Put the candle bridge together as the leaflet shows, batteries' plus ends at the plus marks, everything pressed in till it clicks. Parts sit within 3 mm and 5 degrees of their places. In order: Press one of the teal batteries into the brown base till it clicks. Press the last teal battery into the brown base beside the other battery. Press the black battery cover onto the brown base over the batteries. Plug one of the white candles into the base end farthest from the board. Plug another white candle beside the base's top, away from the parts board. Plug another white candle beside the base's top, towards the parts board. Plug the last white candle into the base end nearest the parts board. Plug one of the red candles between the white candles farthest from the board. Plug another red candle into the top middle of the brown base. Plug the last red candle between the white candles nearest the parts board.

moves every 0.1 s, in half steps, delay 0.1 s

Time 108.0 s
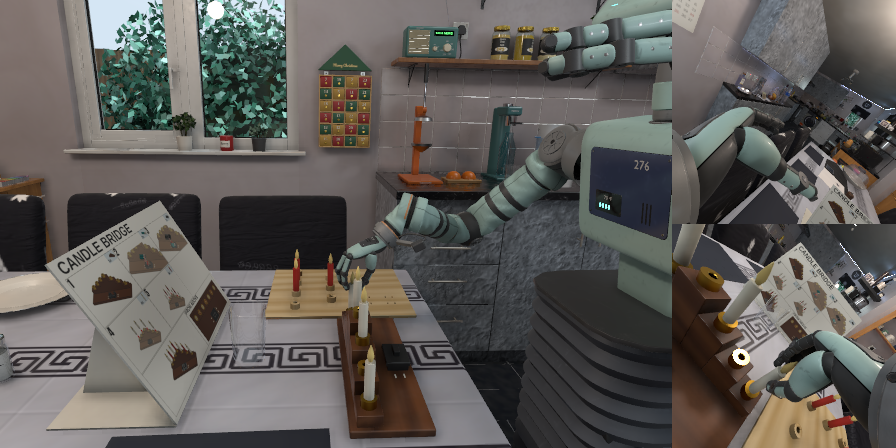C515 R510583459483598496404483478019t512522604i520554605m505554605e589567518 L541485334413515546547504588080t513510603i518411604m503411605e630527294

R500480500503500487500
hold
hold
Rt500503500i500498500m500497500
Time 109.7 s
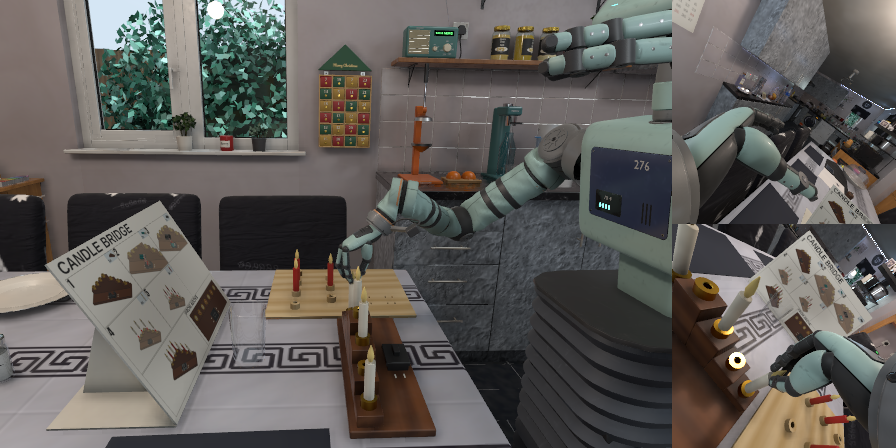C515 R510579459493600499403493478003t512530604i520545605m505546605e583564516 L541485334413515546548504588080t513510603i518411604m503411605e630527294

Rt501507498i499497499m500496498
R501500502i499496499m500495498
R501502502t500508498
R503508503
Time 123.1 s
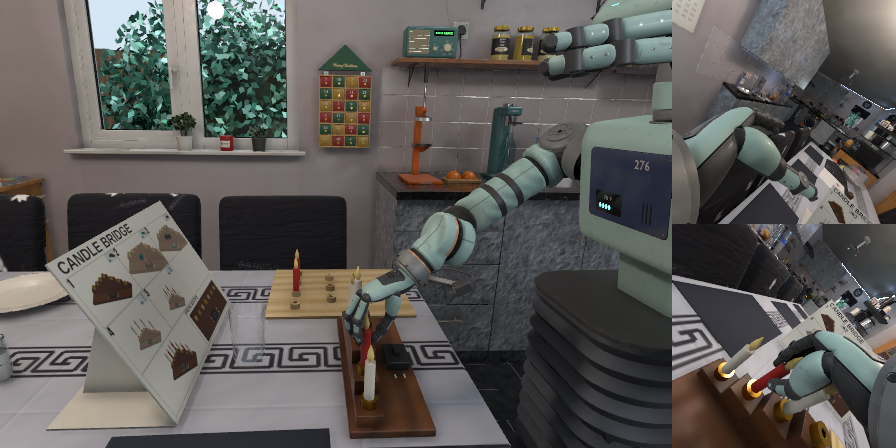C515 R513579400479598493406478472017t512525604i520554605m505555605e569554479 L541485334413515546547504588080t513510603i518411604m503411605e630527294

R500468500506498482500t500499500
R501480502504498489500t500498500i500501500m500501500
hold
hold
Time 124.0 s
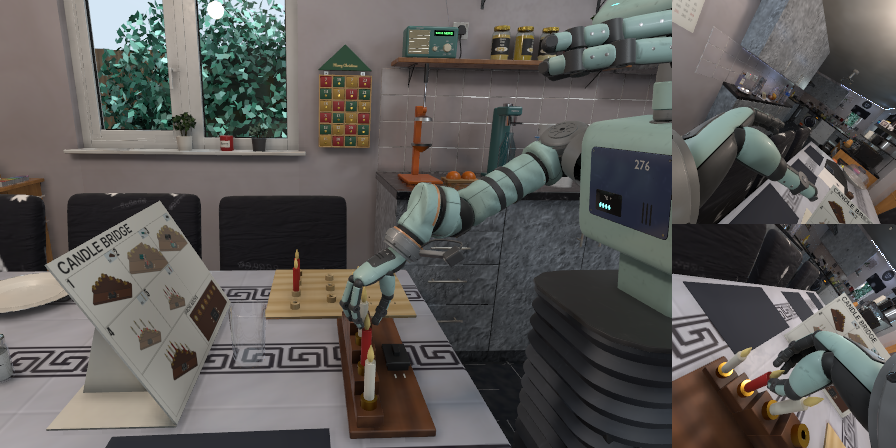C515 R513573400494600498405493471014t513526604i521552605m505553605e566549475 L541485334413515546548504588080t513510603i518411604m503411605e630527294

Rt500503500i500495500m500496500
Rt500503500i500495500m500496500
Rt500503500i500495500m500496500
Rt500500501m500496500
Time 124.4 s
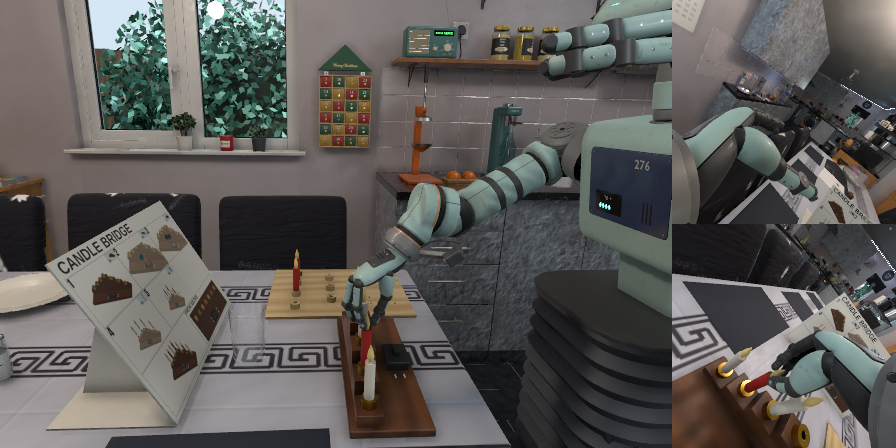C515 R513573399494600498405493471006t513529604i520547605m505548605e566549475 L541485334413515546548504588080t513510603i518411604m503411605e630527294

Rt500499500i500500499m500495500
Rt500502499i500498499m499500500
Rt501507498i499497499m500500499
Rt501510497i499495499m500499498
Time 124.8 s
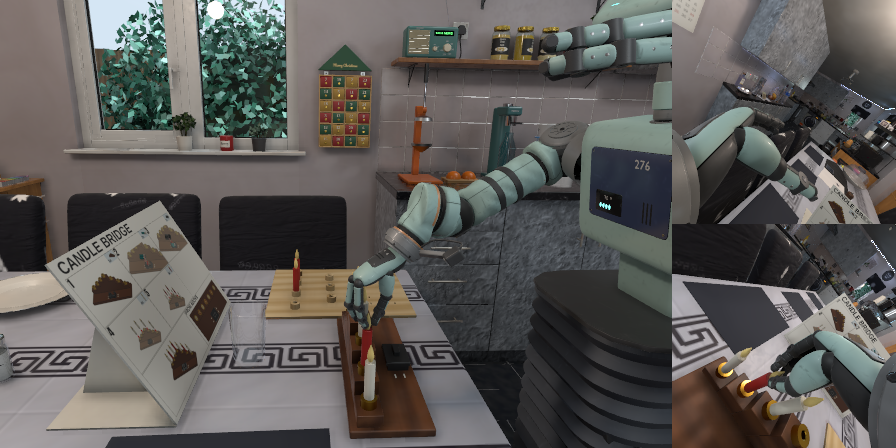C515 R513573399493600498405493471005t513528605i520545605m505545605e566549475 L541485334413515546548504588080t513510603i518411604m503411605e630527294

hold
Rm500497499
hold
hold
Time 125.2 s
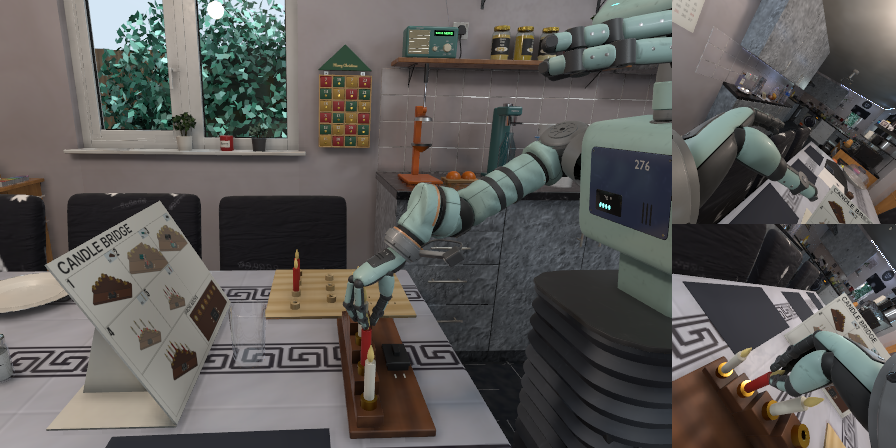C515 R513573399494600498405493471002t513530604i520545606m506546605e566549475 L541485334413515546548504588080t513510603i518411604m503411605e630527294

R501500502
R501502502i498495498m499497498
R503508503t501508498m499496498
R503514503t501509497i498494498
R501520502500502500500t501510497
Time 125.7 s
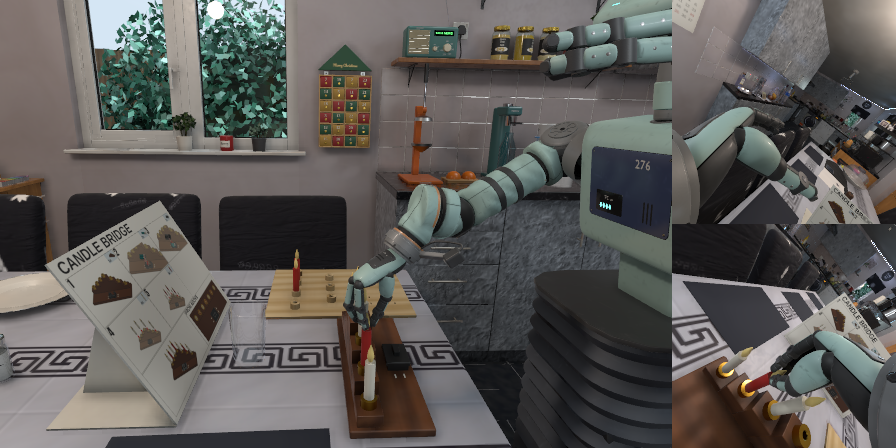C515 R513573399493600498405493471002t512530604i520544605m505545604e566549475 L541485334413515546548504588080t513510603i518411604m503411605e630527294

R500526503
R500530503
R500528503
R500528503
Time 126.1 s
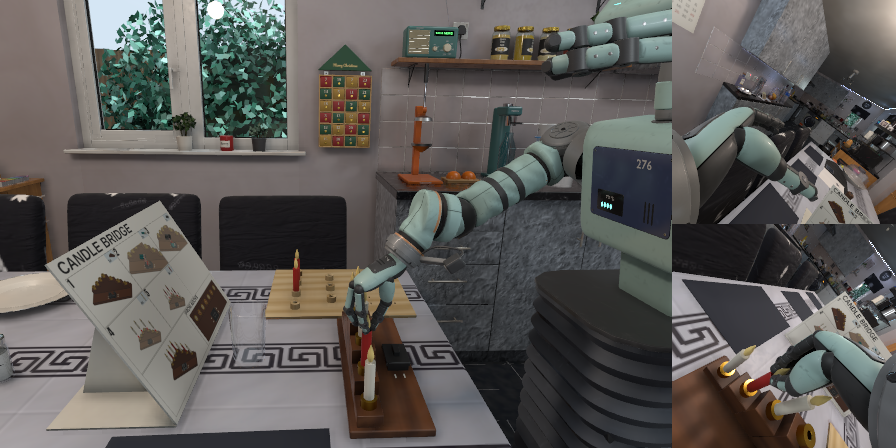C515 R513575399492600498404492472000t512531604i520544605m505544603e567550474 L541485334413515546548505588080t513510603i518411604m503411605e630527294

hold
hold
R500520503t501507498i499496498m500498500
R500512503t500502499i500499499m500499500
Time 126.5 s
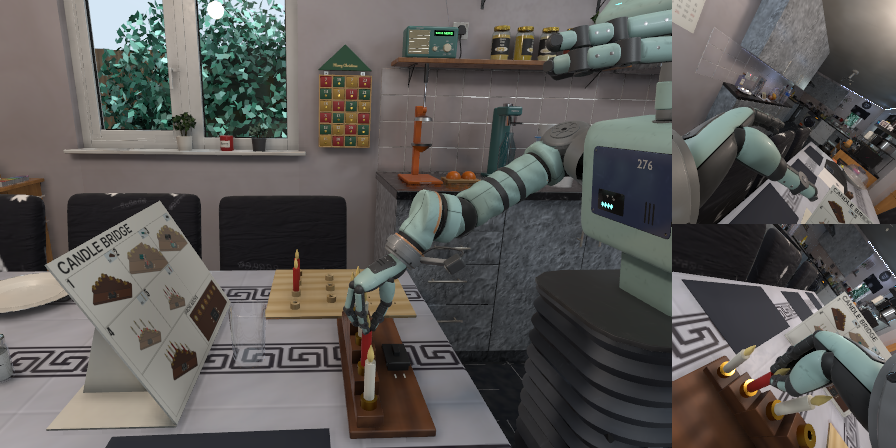C515 R513575399492600498404492472000t512531604i520544605m505544603e567550474 L542485334413515546548505588080t513510603i518411604m503411605e630527294

R500504503t500499500i500501500m500501500
R501496504t500499500
R503486503t500498500i500503500m500503500
R503474503t500501500i500501500m500501500
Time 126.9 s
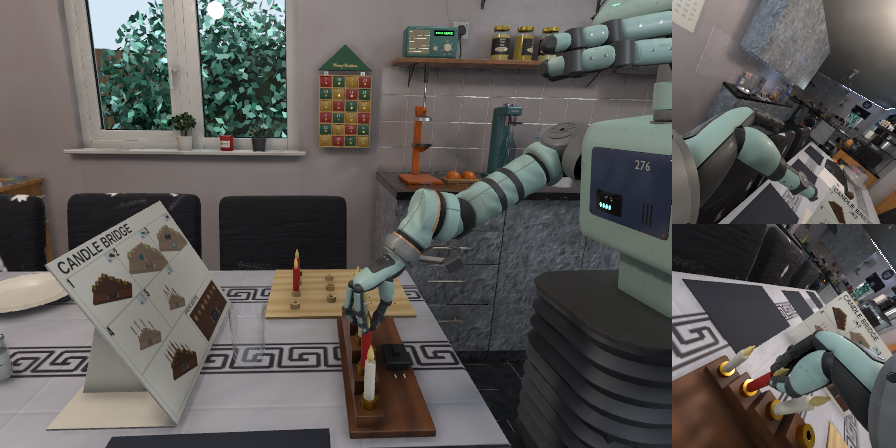C515 R513575399493600498404493472004t512529604i520545605m505545603e566550474 L541486334413515546548504588080t513510603i518411604m503411605e630527294

R504454505t500498500i500503500m500503500e486474501
R502440509t500491500i499513500m500510502e475456510
R495432522499502506500i500514500m500512502e477458519
R489428537499502508500t501493500m501510502e485474525
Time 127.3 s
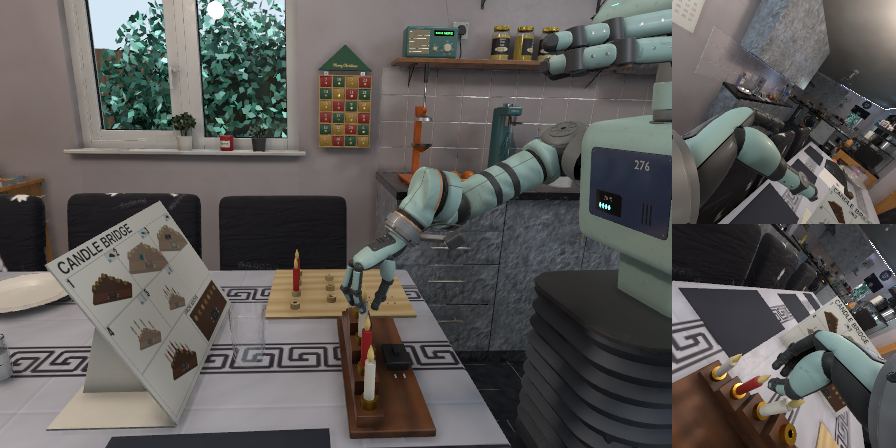C515 R512565401493600498404492472016t512524604i520553605m505552604e564545475 L541485334413515547548504588080t513510603i518411604m503411605e630527294

R481430559497504513500e492494538
R473436581495506519500m501503501
R469452595493508523500
R468470600495508525500m500501500
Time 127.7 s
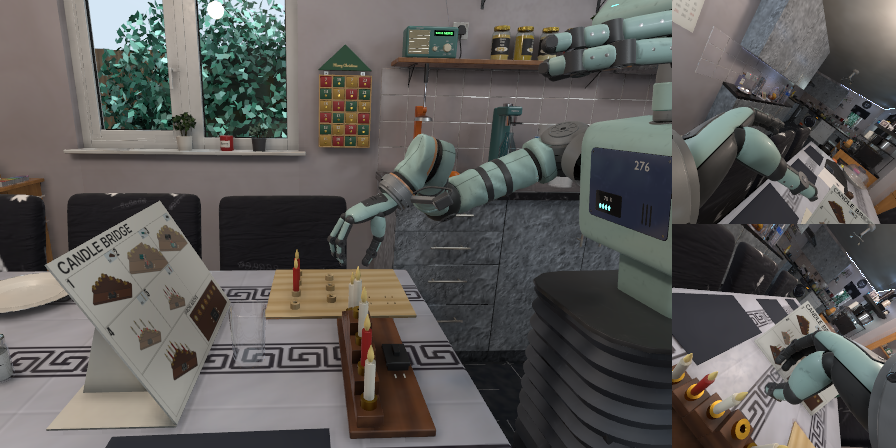C515 R507551415480598496405480476028t513519604i520560605m506559605e561542485 L541485334413515547548504588080t513510603i518411604m503411605e630527294

R466486605496508527500
R466496605497510528500
R466504605497510525500e531510586
R466510605498510520500e533504582
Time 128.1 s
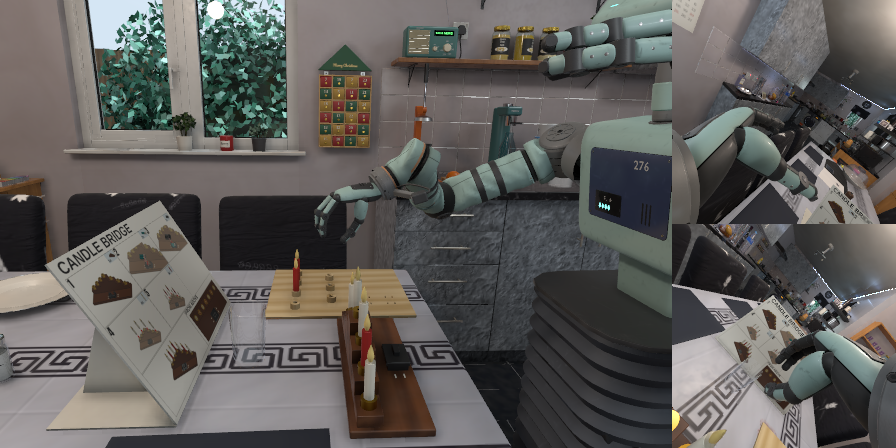C515 R498548437461592494410461483029t513519604i520560605m506560605e565546504 L541485334413515547548504588080t513510603i518411604m503411605e630527294

R466514605497510515500e534502573
R465518603498510510500e532500564
R465520603499512506500e528496554
R465522603500512500500e526492548
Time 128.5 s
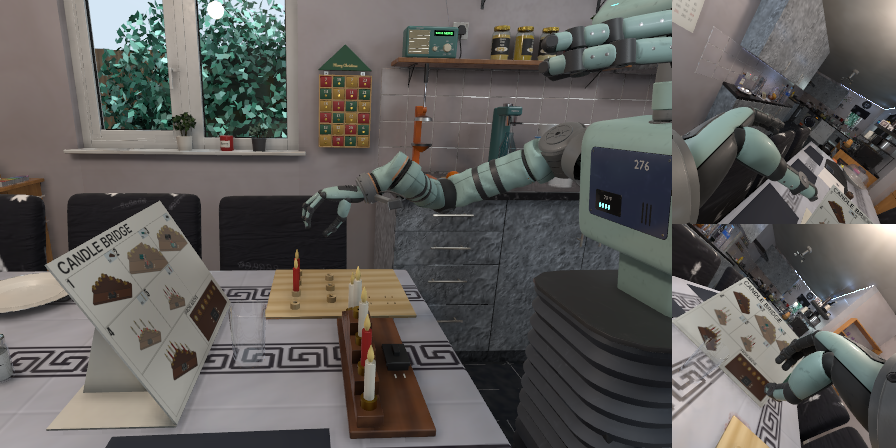C515 R490552460452588496413452490029t513519604i520560605m506560605e572546521 L541485334413515547548504588080t513510603i518411604m503411605e630527294

R465526600499510496500e521486542
R465530600499508493500
R466536597499508493500
R467544593499508493500
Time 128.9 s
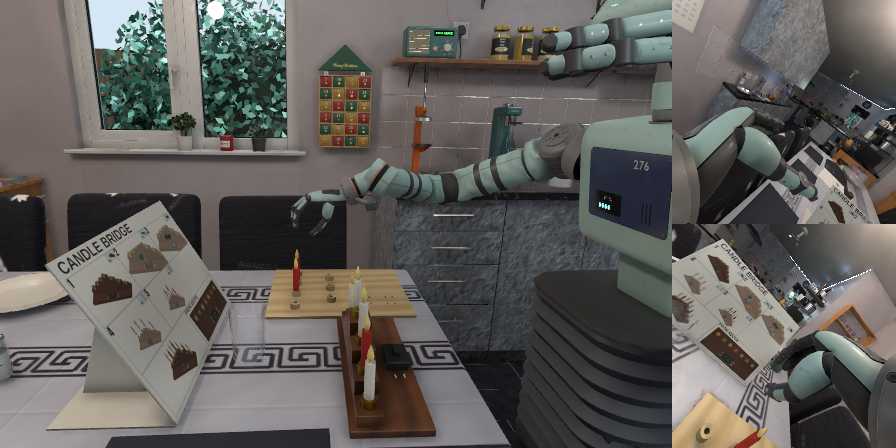C515 R482559482455589499411455497029t513519604i520560605m506560605e578543531 L541485334413515547548504588080t513510603i518411604m503411605e630527294

R475552580501508494500
R481560562500506497500
R489560540499504498500
R495552519
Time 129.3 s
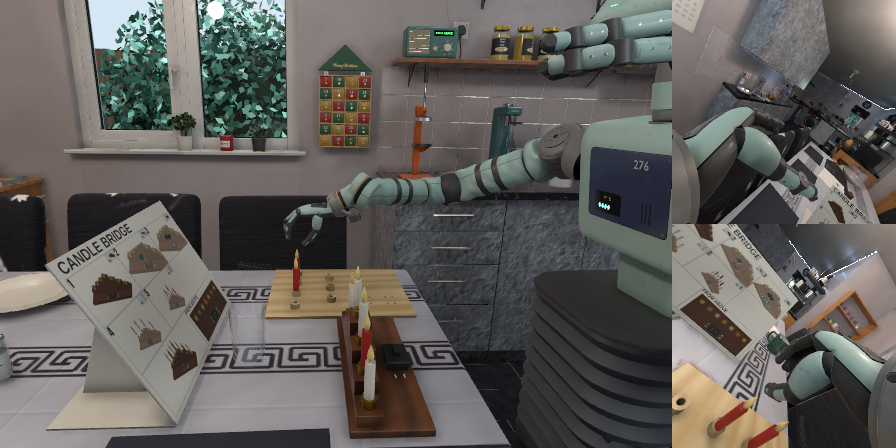C515 R476571498458591501409458501029t513519604i520560605m506560605e581544534 L541485335413515546548504588080t513510603i518411604m503411605e630527294

R501534507
R503516500
R503506500
R503502500
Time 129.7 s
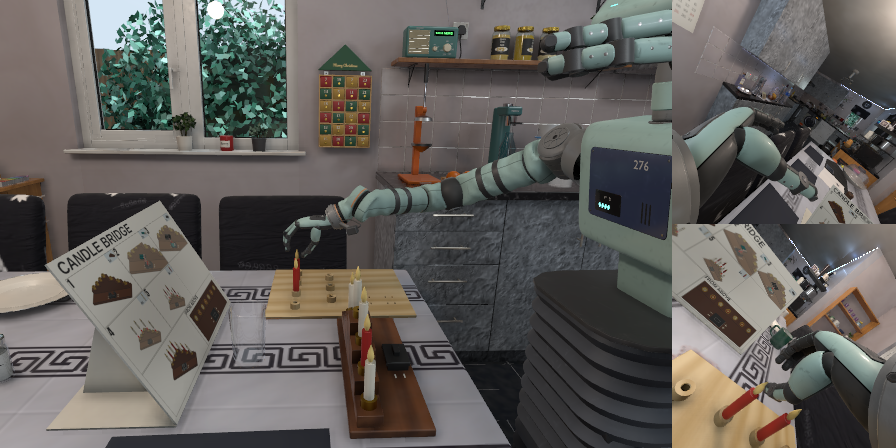C515 R476578499458591501409458502029t513519604i520560605m506560605e582547533 L541485335413515546548504588080t513510603i518411604m503411605e630527294

R503500500
hold
hold
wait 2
R501512502
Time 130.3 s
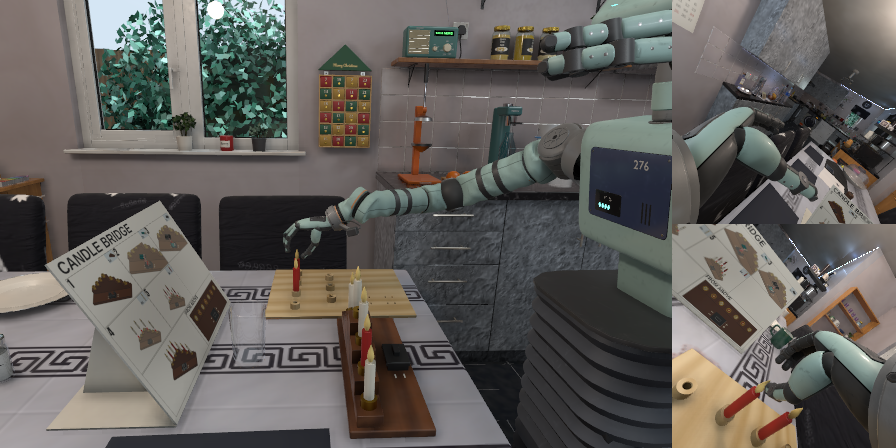C515 R476579499458591501409458502029t513519604i520560605m506560605e582547533 L541485335413515546548504588080t513510603i518411604m503411605e630527294

R501528502
R503542500
R503552500e503520485
R503550500e500518484
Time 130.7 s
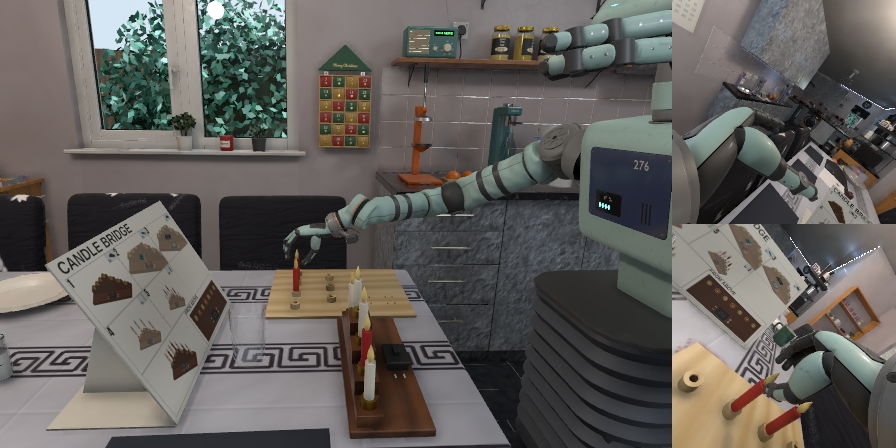C515 R476585499458591501409458502029t513519604i520560605m506560605e582550531 L541485335413515546548504588080t513510603i518411604m503411605e630527294

R504542502e500516484
R504530502
R501520502
R503510500
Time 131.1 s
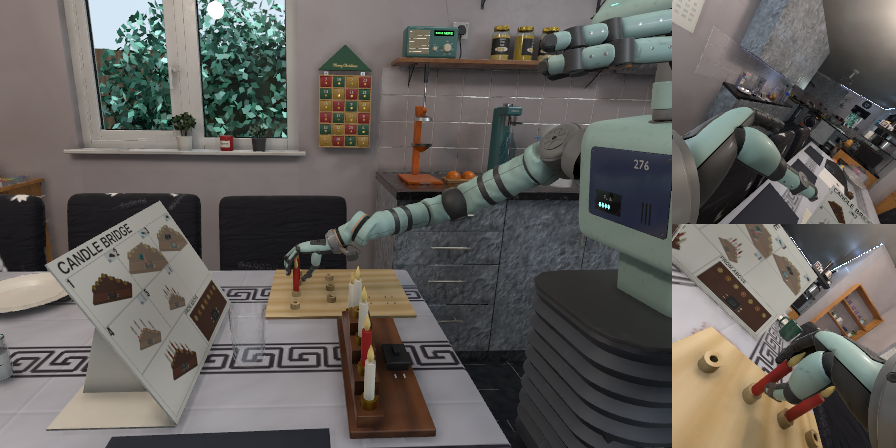C515 R476595499458591501409458502029t513519604i520560605m506560605e583554528 L541485334413515546548504588080t513510603i518411604m503411605e630527294

hold
hold
R501496502t500502500i500497500m500497500
Rt500508500i500492500m500492500
Rt500511500i500488500m500488500
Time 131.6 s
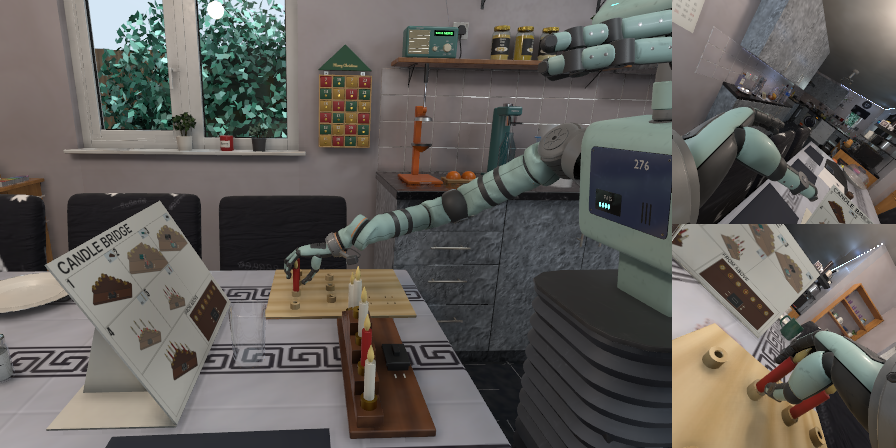C515 R476597499458591501409458502028t513519604i520560605m506560605e583554528 L541485334413515546548504588080t513510603i518411604m503411605e630527294

Rt500501500i500499500m500499500
Rt500505499i499497499m500498499
Rt501509497i499497498m500497498
Rt501511497i499494498m499494498
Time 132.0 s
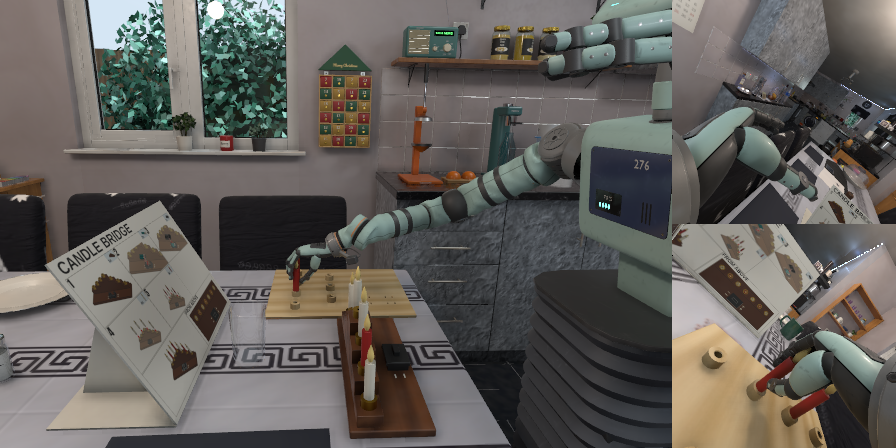C515 R476597499458591501409458502016t513525604i520553605m506553605e583554528 L541485334413515546548504588080t513510603i518411604m503411605e630527294

R503490500
R501480502
R500472500
R502472499
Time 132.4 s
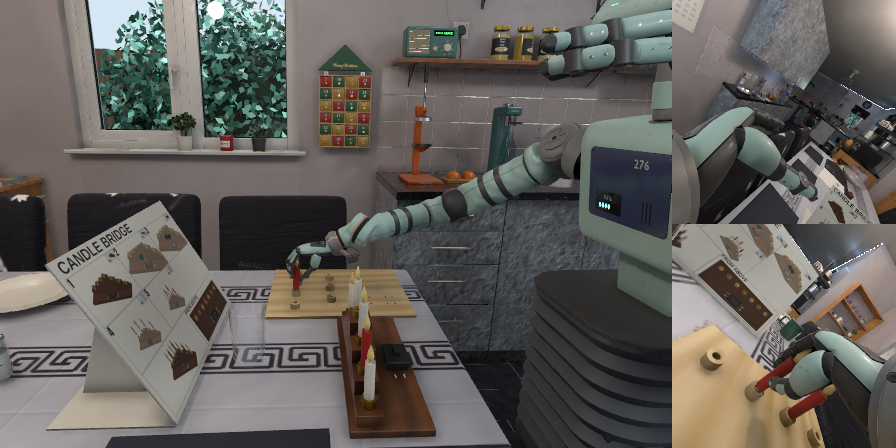C515 R476595500458591501409458502011t513527604i520551605m505551605e583554528 L541485335413515546548504588080t513510603i518411604m503411605e630527294

R503480500
R501488502
hold
hold
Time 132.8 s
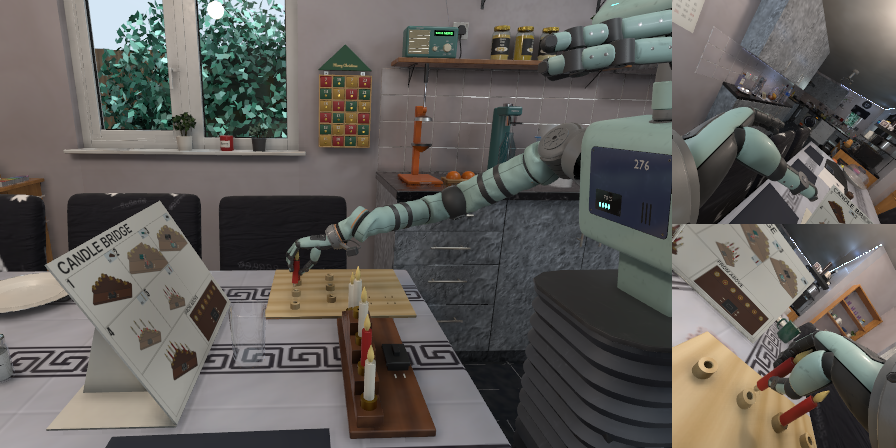C515 R476591499458591501409458502011t513528604i520551605m505551604e583552529 L541485334413515546548504588080t513510603i518411604m503411605e630527294

hold
R503480500
R506462498
R511438486501498502500
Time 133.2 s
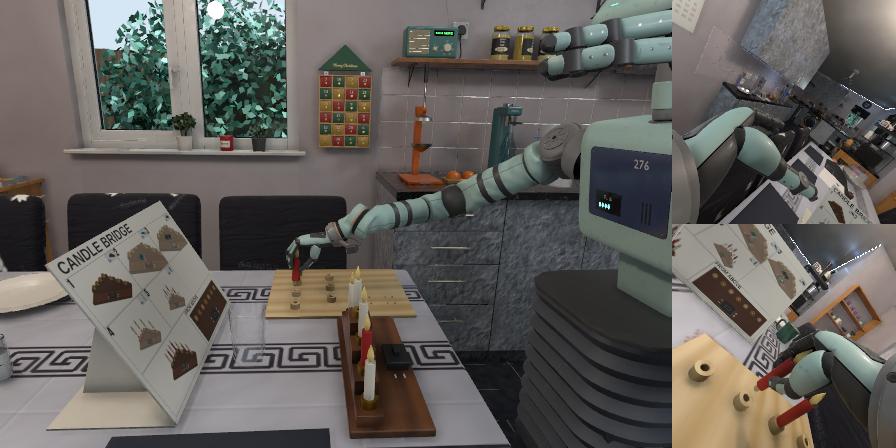C515 R476588499458591501409458502011t513528604i520551605m505551604e583552530 L541485335413515546548504588080t513510603i518411604m503411605e630527294

R517420473500494503500
R524416457500492503500e495474517
R532418444501492504500e492480509
R534426431499492506500e490490498
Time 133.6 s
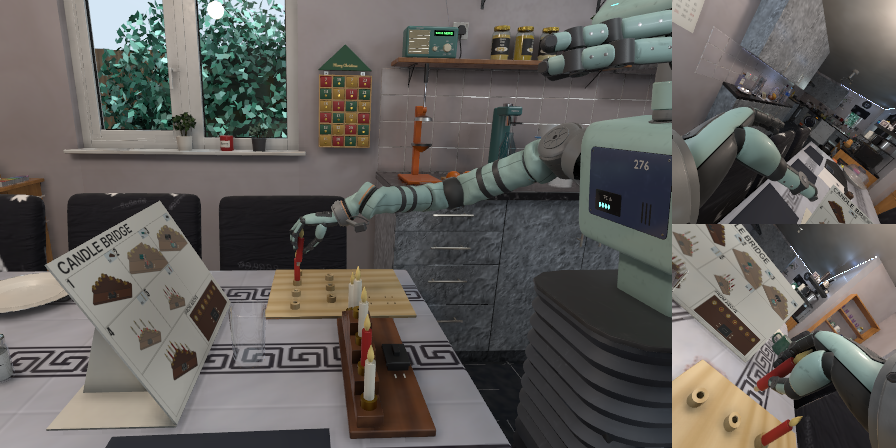C515 R480572492456590500410456498011t513528604i520551605m505551604e583547534 L541485335413515546548504588080t513510603i518411604m503411605e630527294

R534436421499490506500e486496486
R533444414501488504500t499509498e478498476
R534450411500488503500e473500470
R532456410500488500500e470500463
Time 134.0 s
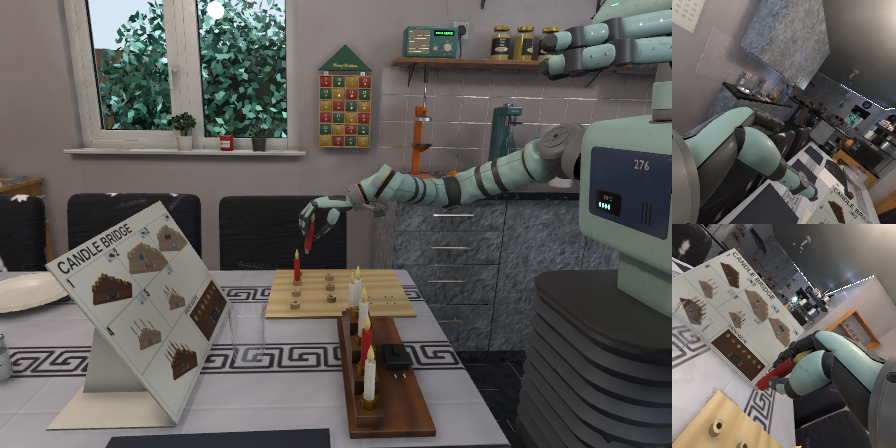C515 R487559474453588497412453491011t512528604i520551605m505551604e580546531 L541485335413515546548504588080t513510603i518411604m503411605e630527294

R533460407500488497500e466498455
R536466404501488494500e466498448
R538472405501490492500t501510497i500495499m501496499e466498442
R543480406500490490500e467500440
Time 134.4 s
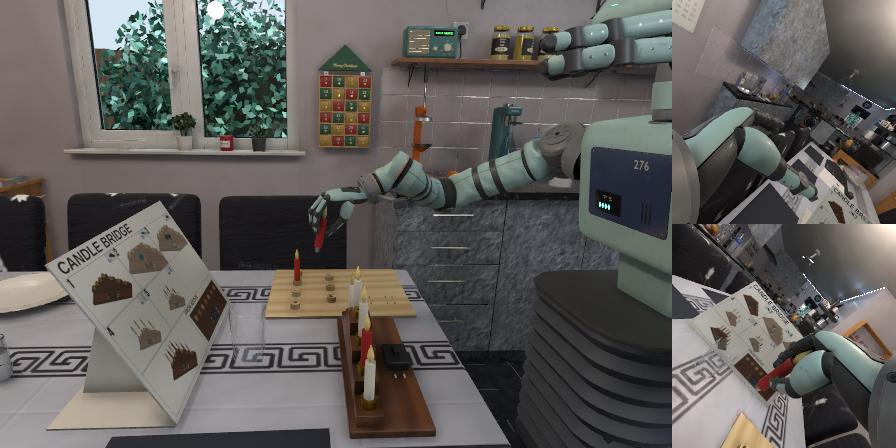C515 R494552453456590493412456483010t511528604i520551604m505551604e573546522 L541485334413515546547504588080t513510603i518411604m503411605e630527294

R547492408501488489500e474502439
R550504413502490490500e479508440
R552516422502492490500
R548532438501494492500
